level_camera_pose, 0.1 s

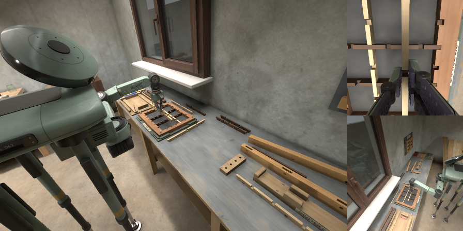R -171 561 1026, 0 100 1, -84 0 -54, 9. Base. Camera 672, -6 52 85, 99 12 0
R457640506500600501416500446009 B500500500

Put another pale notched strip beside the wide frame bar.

R447646507500600500416500446000
